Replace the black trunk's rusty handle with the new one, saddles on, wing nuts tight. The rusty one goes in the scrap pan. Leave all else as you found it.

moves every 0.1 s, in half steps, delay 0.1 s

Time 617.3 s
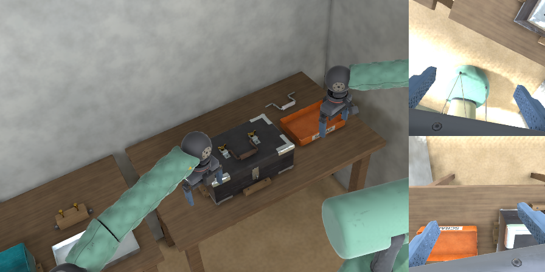C545 R578786533500600500423500437110e697710493 L463782468500600500577500564110e385739370

B522495503
B519496502
B514497502
B510498502
L501496496 B505499501
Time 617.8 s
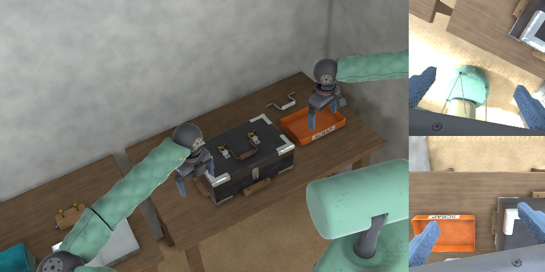C545 R572786542500600500423500436110e691710502 L458782476500600499577501564110e380739377

hold
hold
hold
hold
hold
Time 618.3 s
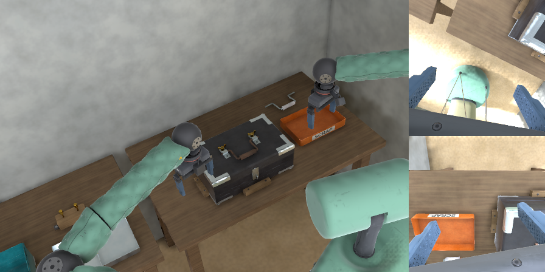C545 R572785542500600500423500436110e691710503 L458782476500600500577500564110e380739377

R486498502500490500500 L504498513500470500500
R471496506500482500500 L509496531502438499500
R457496510502476499500 L511496545502416499500
R448496513500470500460 L513498552500398500460e524488555
R442496515500466500460 L514498554500394500460
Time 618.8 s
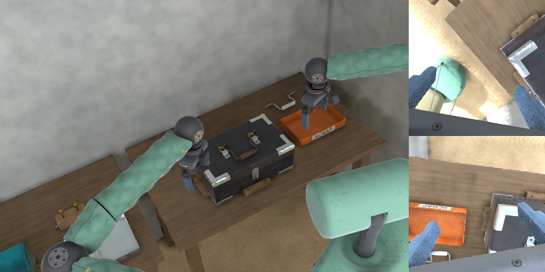C545 R563786545501600500436500423107e680700508 L460782486500600499526501597110e384737386

R438498516501462502460 L516496556502390499460
R437498514501462502460 L516496556502392499460
R438498516501462502500 L516496556500390500475
R435498514500462500500 L516496556500390500500e533488557
R438500516500462500500 L515498554502392499500e531488551
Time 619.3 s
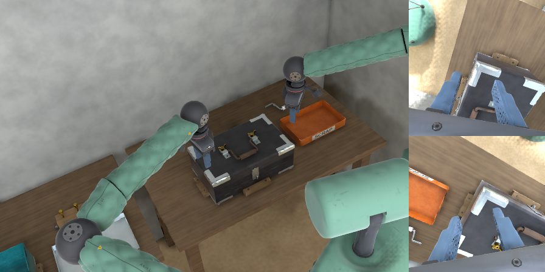C545 R545786550501600499468500405045e660690516 L464782502500600499429501570045e391734400

R436502516501462502500 L516496556502390501500
R436504516501462502500 L517496558500388500500
R438506516502462501500 L516496556500392500500
R436508516502462501500 L516498556502388499500
R438510516500462500500 L516502556502388499500
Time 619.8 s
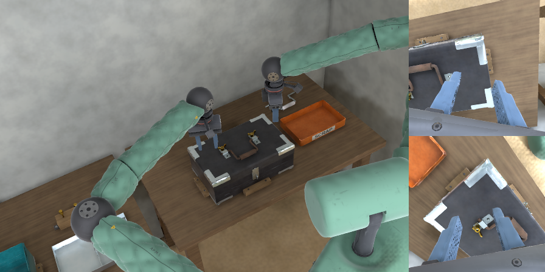C545 R527789556500600500505500400045e642687523 L468782519500600500404500473045e400730412

R438512516500464500500 L514504556500390500500
R440516515501466502500 L516508556500390500500e547494555
R444520514501468502500 L516512556501388502500
R455524511501472502500 L514518556501392502500
R463528509502476499500 L516528556502390499500
